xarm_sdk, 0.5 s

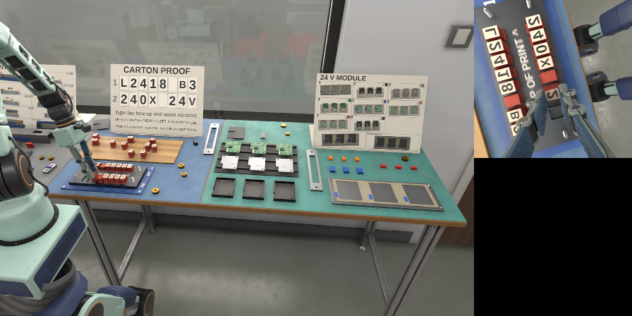R 372 35 46, -13 -24 -96, -99 2 13, 20. Base. Camera -456 -591 746, 80 10 -59, 11 -99 -2
arm.set_servo_cartesian([371.8, 35.3, 45.9, 172.3, -13.7, -89.1])
arm.set_gripper_position(124)
base.move(0.0, 0.0, 0.0)

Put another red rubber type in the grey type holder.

arm.set_servo_cartesian([368.7, 29.8, 41.6, 179.3, -1.5, -89.8])
arm.set_gripper_position(65)
base.move(0.0, -0.1, 0.0)
